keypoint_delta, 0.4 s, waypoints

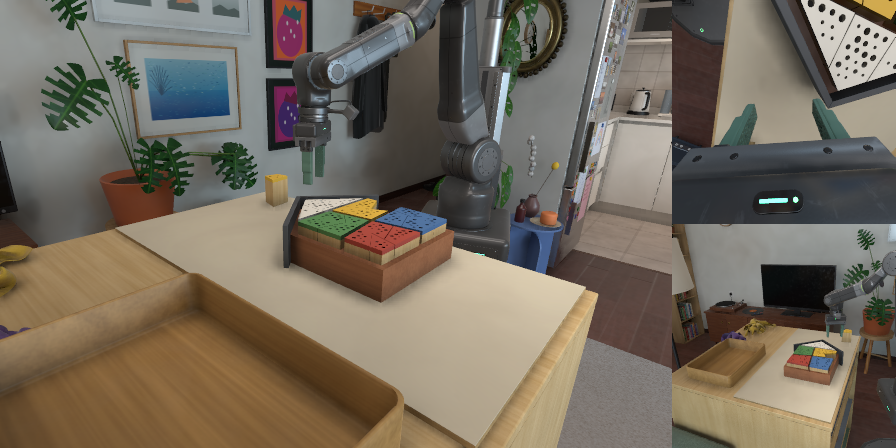R -46 226 934, 1 100 -1, -29 -1 -96, 69. Base. Camera 354, 1 35 94, 100 -2 0

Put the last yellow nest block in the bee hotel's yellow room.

R435501599534500483464501523 B500500500
